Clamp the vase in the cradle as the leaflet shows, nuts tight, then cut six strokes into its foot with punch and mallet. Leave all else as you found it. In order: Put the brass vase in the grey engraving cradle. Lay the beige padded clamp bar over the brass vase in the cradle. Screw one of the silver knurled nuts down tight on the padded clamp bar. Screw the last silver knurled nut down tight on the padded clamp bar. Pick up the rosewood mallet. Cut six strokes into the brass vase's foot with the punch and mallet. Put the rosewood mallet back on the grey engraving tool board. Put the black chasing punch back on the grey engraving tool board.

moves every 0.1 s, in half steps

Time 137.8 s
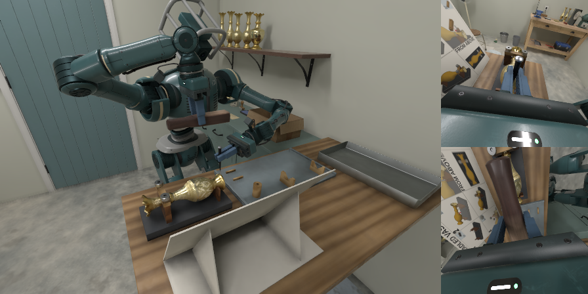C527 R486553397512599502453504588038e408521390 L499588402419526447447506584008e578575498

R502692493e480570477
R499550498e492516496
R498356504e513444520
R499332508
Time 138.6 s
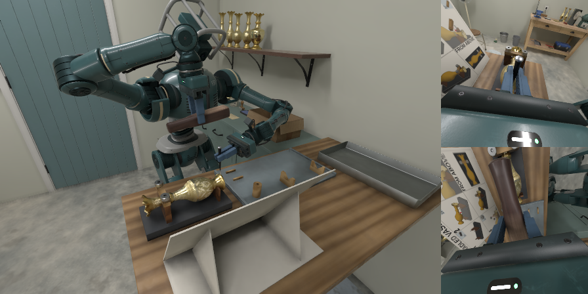C527 R485551397512599502453504588038e408521390 L499588402419526447447505584008e578576498

R507498490500500510500 L502496499503500500500
R512498479500500520500 L504486495507500502500
R512498476500500523500 L507488490509500506500
R510498480499500518500 L508500487509500508500
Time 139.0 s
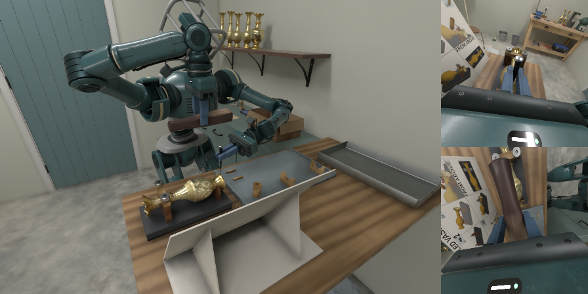C527 R487551393499600502453497588038e415518390 L500587401418527449447500585008e578574497

R505498486500500510500 L504512492508500507500
L500516497e497504500
L500512500
hold
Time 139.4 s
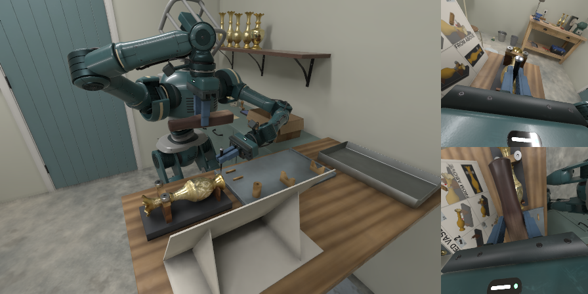C527 R488551392496600502453496588038e418517390 L501588400418526449447497585008e577575496

hold
hold
R500620503
R496702505e476572471
R496562501e491518494
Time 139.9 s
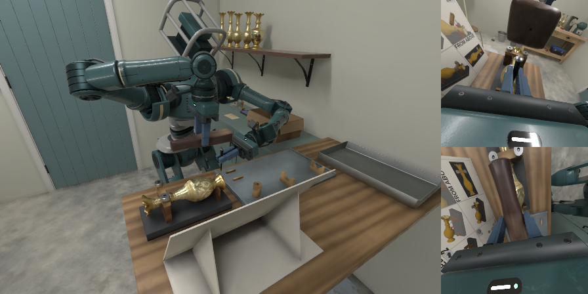C527 R488573392495600502453496588038e416525386 L501588400418525449447496585008e577576496

R504354495e515444524
R506332501
R501430502
R499494496
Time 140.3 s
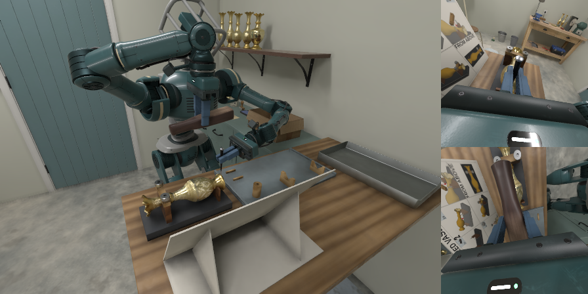C527 R488551392496600502453496588038e418517390 L501588400418525449447497585008e577576496

hold
R502498499500500503500 L500504500
R506500491500498510500 L503496498
R512500479500498517500e540482507 L505488494504500502500
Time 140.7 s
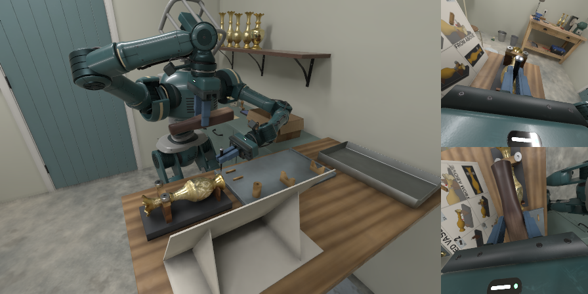C527 R488551391493600503453495588038e420516390 L501588400418526449447496585008e577575496

R515500476500498520500e547476512 L507490490506500508500
R513498480499500518500e542478513 L507502490507500510500
R506498488498500511500e525488506 L505512494505500506500
Re508496501 L502516499
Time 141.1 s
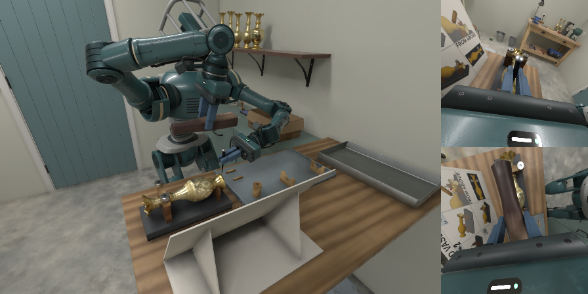C527 R491551387481598503453488588038e428513392 L502588398416524451447490584008e576577495

L498512501
hold
hold
hold
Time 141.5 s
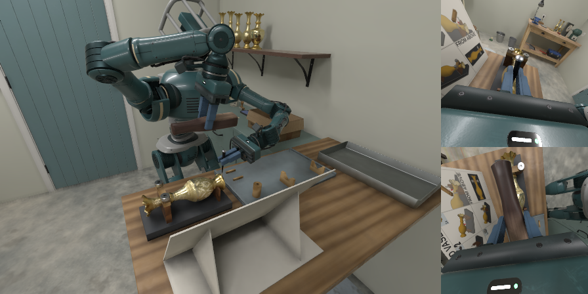C527 R490551387481598502453489588038e428513392 L502589398416523450447490584008e575577495

R493614510
R488704521e477570462
R493580508e490524487
R508368487502500499500e515452526
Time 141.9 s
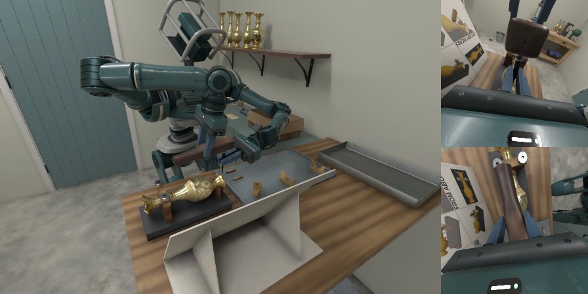C527 R489568388481598503453488588038e425520388 L502589397416523450447490584008e575578495

R512324486e521438534
R505416496
hold
hold
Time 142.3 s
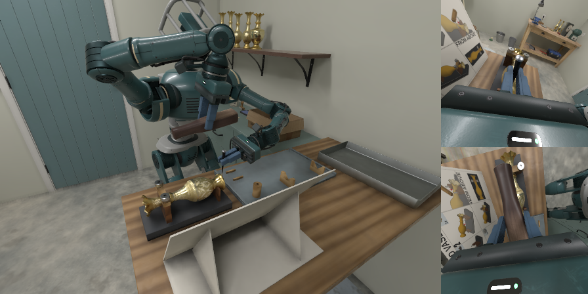C527 R490551387481598503453488588038e428512392 L502589398416523450447490584008e575578495

R506502491501498512500e525490506 L502496496503500500500
R512504479500496520500e546482515 L504488492505500504500
R514506475500496523500e554478519 L508492487508498507500
R512504479500498520500e547482520 L507504490509498508500
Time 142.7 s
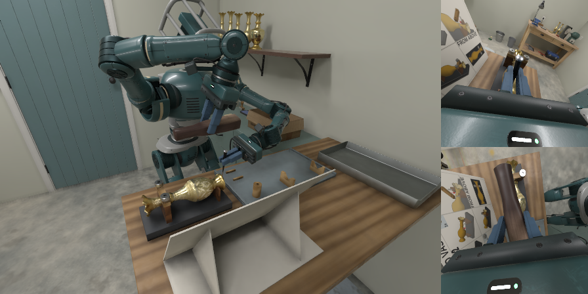C527 R492552383468595503453482586038e435510394 L503588396416523451447485583008e575577494

Re530488513 L504512495508500507500
R502498496 L500516500
hold
L498506501
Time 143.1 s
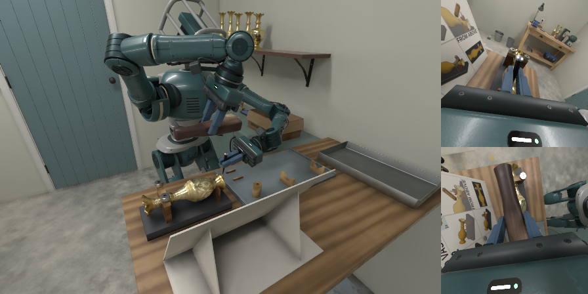C527 R493552382465594503454480586038e439508396 L503589396415522451448482583008e574578494

R500500500
hold
R500516503
R490598517
R480688530e478554461
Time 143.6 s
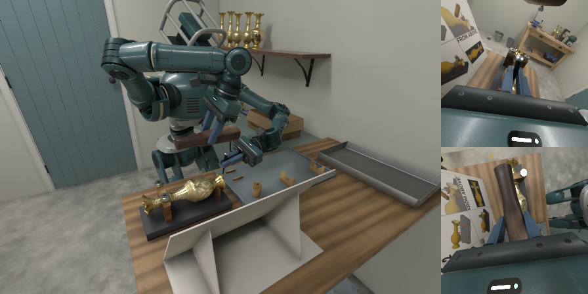C527 R492566384465594502454481587038e438511394 L503589396415522451447482583008e574579493

R486612518501500502500
R508420487
R521316472
R514376485
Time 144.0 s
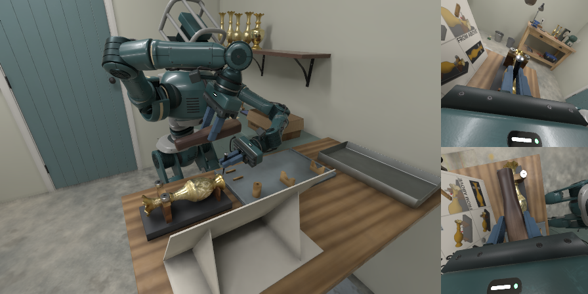C527 R493553382466594503454480587038e438510394 L503590396415522451447482583008e574579493

R504462495
hold
hold
L512478499499494496500
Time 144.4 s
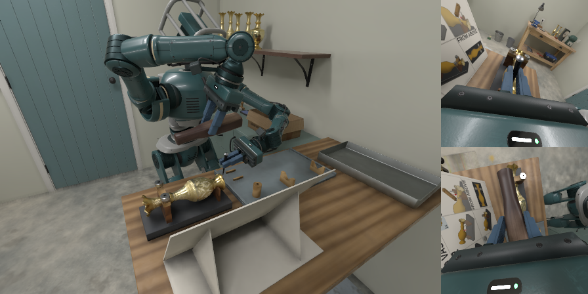C527 R493552382465594503454480586038e439509395 L503590395416522451447482583008e574579493

L528458497497488492500
L562478506493482490500e533468540
L590520520492478489500
L606544528490474487500
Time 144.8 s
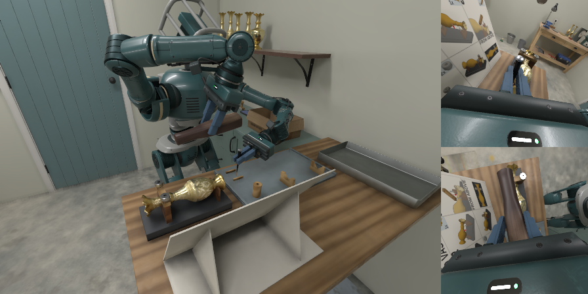C527 R493552382465594503454480586038e439509395 L515587397424525441437489577008e580574501

L602548529490476487500
L584540525492480489500
L564530519494486492500
L537516510496492495500
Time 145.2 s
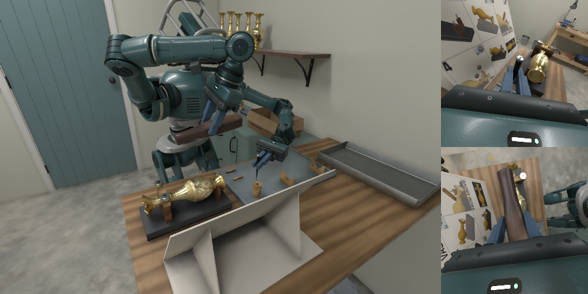C527 R493552382465594503454480586038e439509395 L533595402435527429426499567008e584578515

L515508504
hold
hold
L500508503503498500500e503492500
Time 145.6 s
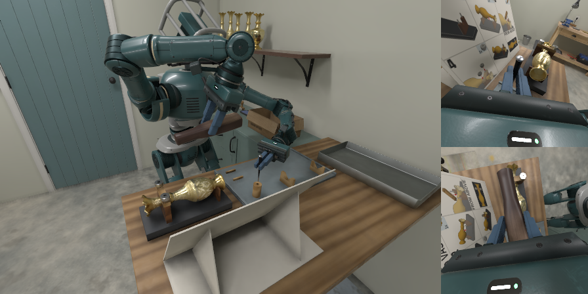C527 R493552382465594503454480586038e439509395 L535596402436527428425499566008e584579516

L500516503504498502500e502496503
L501524502
L501528502
L501536502
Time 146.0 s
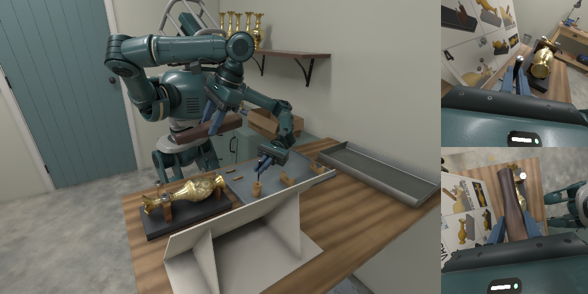C527 R493552382465594503454480586038e439509395 L536602403437528428424498565008e584580516

L500544503
L500546503
L501542502
L501532502
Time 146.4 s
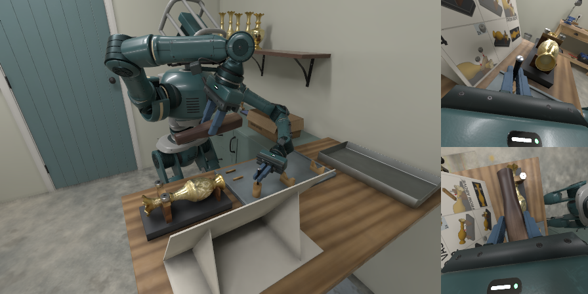C527 R493552382465594503454480586038e439509395 L536611403437527428424498565008e581586517

L501524502
L501514502
hold
hold
hold
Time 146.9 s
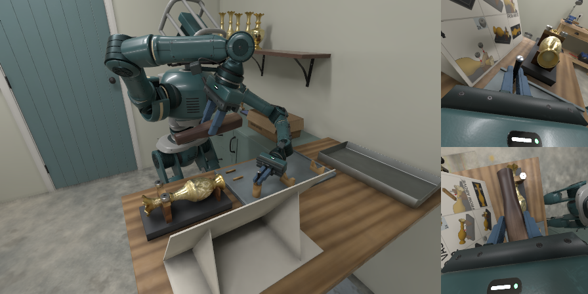C527 R493552382465594503454480586038e439509395 L536613403437528428424498565008e580589517

L500500500500500500534
hold
hold
hold
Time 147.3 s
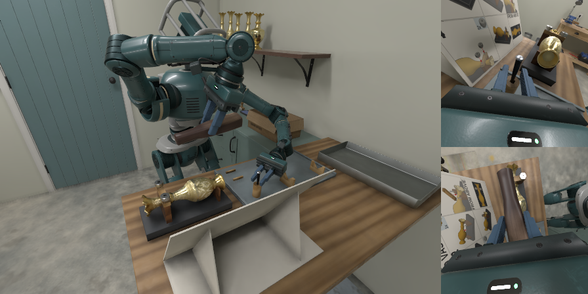C527 R493552382465594503454480586038e439509395 L536613403437528428424498565030e580589517

hold
hold
hold
hold
L521490524e512486526
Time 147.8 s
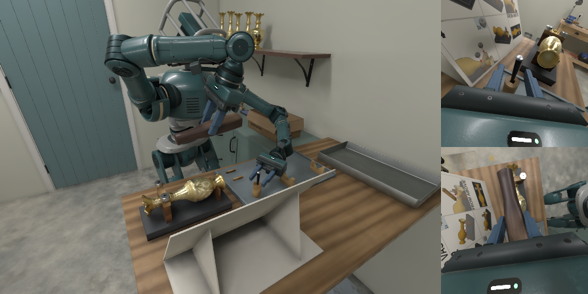C527 R493552382465594503454480586038e439509395 L536613403437528428424498565042e580589517

L543478550502500499500e522474553
L557462570506496495500e530454570
R504502505 L556452575511494492500e531436574
R515520524499500496500 L558456581514494489500e526430581
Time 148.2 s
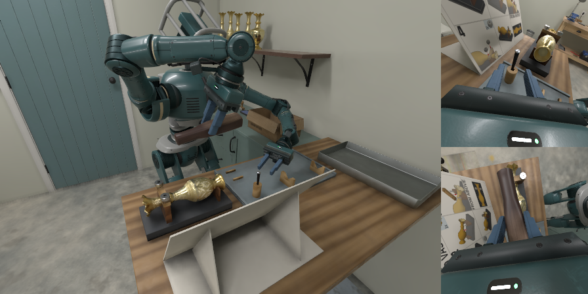C527 R493552382465594503454480586038e439509395 L547606416440533427422498563042e586579530

R533540548500500493500e510500503 L558468587516494491500e515438584
R545556566500500490500e518502504 L558474591517492490500
R552564576499502488500e525504504 L560474593516492488500
R554566579499502488500e532508503 L560474593516494488500
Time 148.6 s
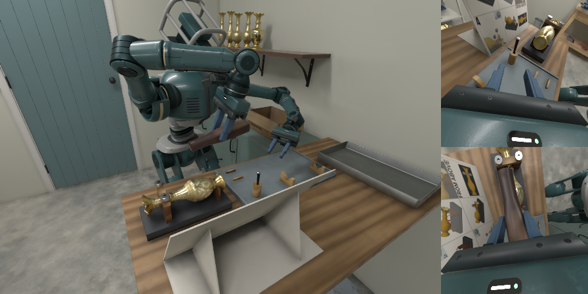C527 R502563394471596502453484587038e443509396 L559600434447546428419497558042e588567548

R556566581500502487500e539510506 L559474593517494490500
R556568581500500487500e543510508 L561474592516494491500
R554566579500500487500e547512510 L561472592516494491500
R554566579500502487500e552514513 L559472593516492488500
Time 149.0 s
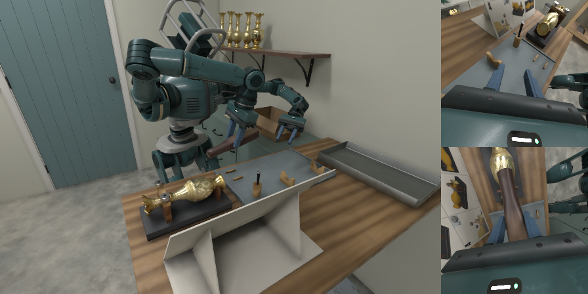C527 R514578411479598501452488587038e452511397 L572594454455557432416497554042e584559565

R554566579500502487500e556516518 L560474593516492488500
R556566581500502487500e560516523 L560474593517494490500
R556566581499500486500 L562472593517494490500
R554566579498500487500 L562472593517492490500
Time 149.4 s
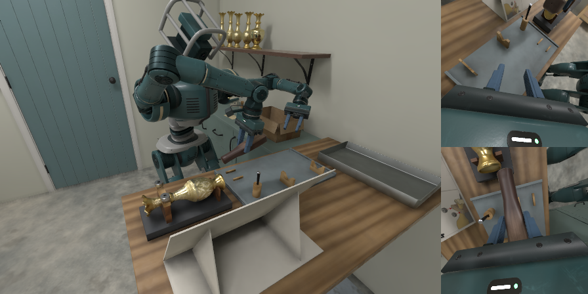C527 R525592427487599501453493588038e465515402 L585588473464568437413498548042e577555578

R554566579499502488500 L560474590514492489500
R556566578500502487500 L552478576513494490500
R554564575500500487500 L540484560512496493500
R546554565499500488500 L522490533
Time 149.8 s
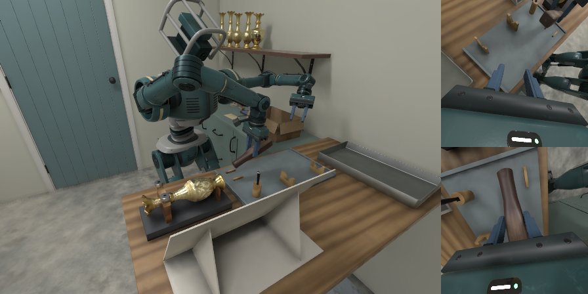C527 R537606443495600501453497588038e479521410 L596584489471576442410500544042e572553584

R538542551500502490500
R523522528
R507508510500500497500
hold
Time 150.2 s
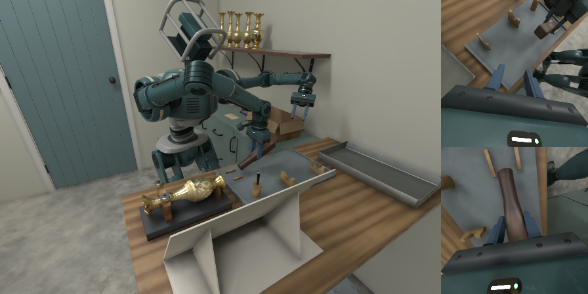C527 R542612450500600500454499589038e485525414 L597583491472577443410500544042e572553584

R499498498 L500500500
hold
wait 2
R502496499
hold
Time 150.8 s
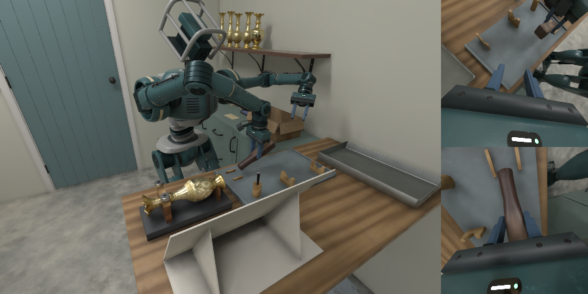C527 R542612450500600500453500588038e485525414 L597583491472577443410500544042e572553584

R500498500
hold
hold
R500520500
R503542500
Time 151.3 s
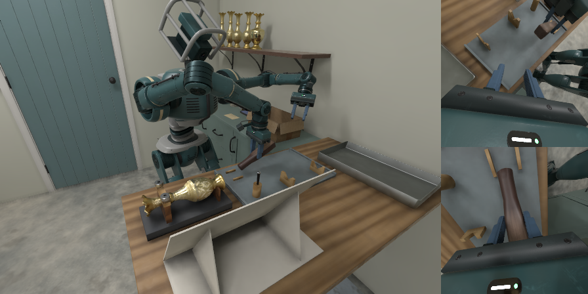C527 R542613450500600500453500588038e485525414 L597583491472577443410500544042e572553584

R509550506e521524514
R516546511
R520544513
R518544511e520542507
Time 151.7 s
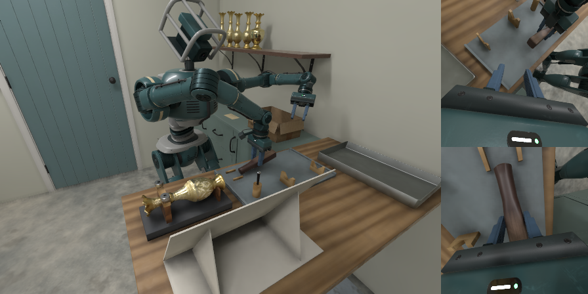C527 R545623452499600500453500588039e490531417 L597583491472577443410500544042e572553584

R512536506e513542498
R505524504e504530492
R501512502
R500508500
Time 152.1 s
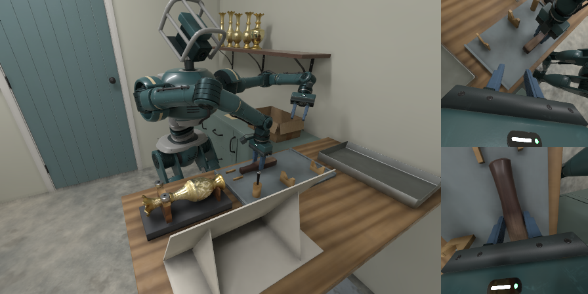C527 R546628453500600500454500589038e492537417 L597583491472577443410500544042e572553584

hold
hold
R500500500
hold
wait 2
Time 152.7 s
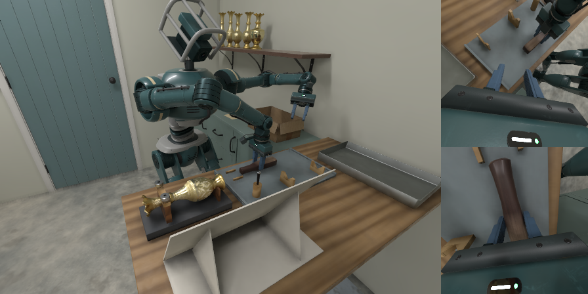C527 R546628453500600500453500588038e492537416 L597583491472577443410500544042e572553584

R500498500
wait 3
R500500500500500500516
hold
hold
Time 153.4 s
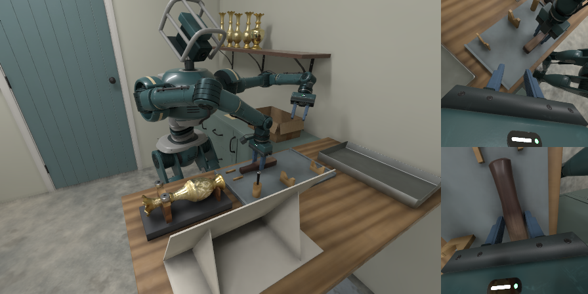C527 R546628453500600500453500588048e491537416 L597583491472577443410500544042e572553584

hold
hold
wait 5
R500470500
R497438502
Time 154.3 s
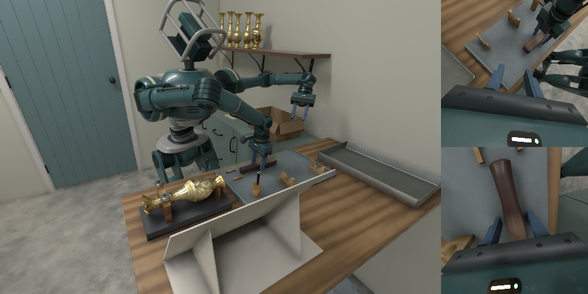C527 R546626453500600500453500588054e491536416 L597583491472577443410500544042e572553584

R481414504
R460408507
R442406509
R434414512
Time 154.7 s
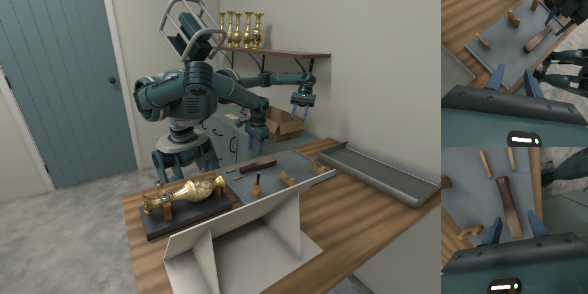C527 R539607454500600500453500588054e483523413 L597583491472577443410500544042e572553584

R438430511
R452446509
R474470505
R491490502
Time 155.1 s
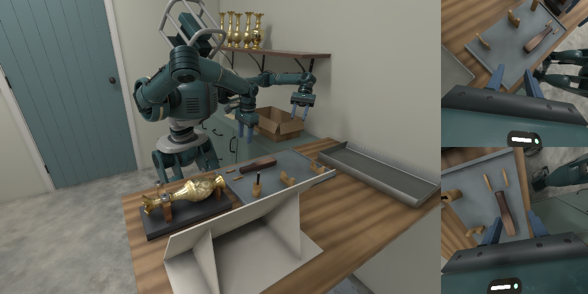C527 R529595456500600500453500588054e475515410 L597583491472577443410500544042e572553584

hold
hold
hold
hold
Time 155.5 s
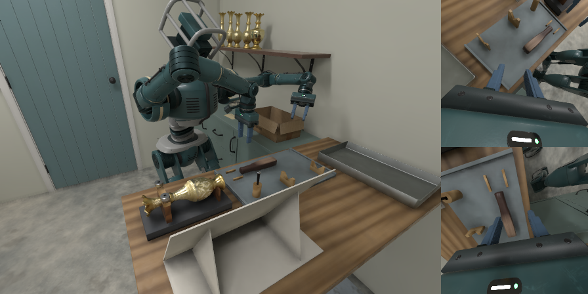C527 R529595456500600500453500588054e475515410 L597583491472577443410500544042e572553584

hold
hold
hold
hold
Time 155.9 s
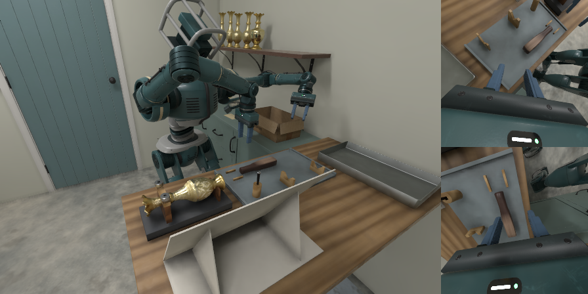C527 R529595456500600500453500588054e475515410 L597583491472577443410500544042e572553584

hold
hold
hold
hold
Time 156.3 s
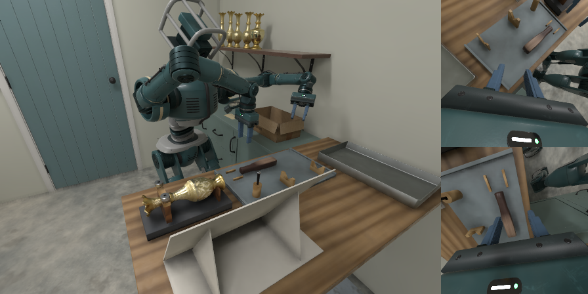C527 R529595456500600500453500588054e475515410 L597583491472577443410500544042e572553584

done
